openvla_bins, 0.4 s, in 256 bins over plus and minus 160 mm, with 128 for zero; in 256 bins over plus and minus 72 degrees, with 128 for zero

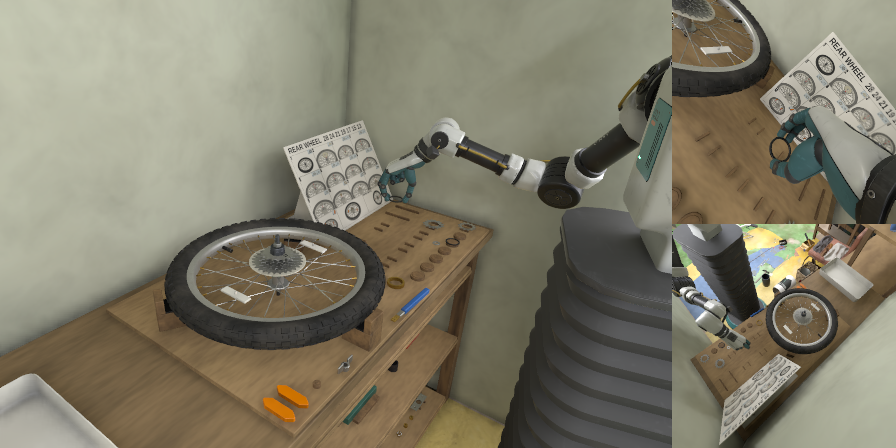R 171 -76 1345, -5 89 45, -96 -16 21, 35, tips 16 22 124, 24 72 125, 5 72 125, -10 43 56, -22 42 51. Base. Camera 1477, 4 -89 -45

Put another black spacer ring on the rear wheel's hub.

121 126 124 128 129 128 53 128 128 128 128 128 128 128 129 128 128 128 128 128 128 128 128 128 128
